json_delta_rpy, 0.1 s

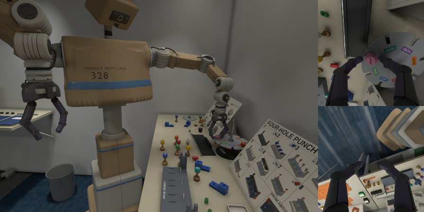R 345 -250 1089, 1 0 -100, -57 82 0, 40, tips 0 -29 146, 0 28 147. L 252 546 877, 1 0 -100, 27 96 0, 38, tips 0 28 146, 0 -27 147. Base. Camera 894 -168 1291, -86 44 -26, 45 89 1

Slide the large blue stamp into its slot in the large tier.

{"left": {"position": {"x": 0.0, "y": -1.2, "z": 3.1}}}
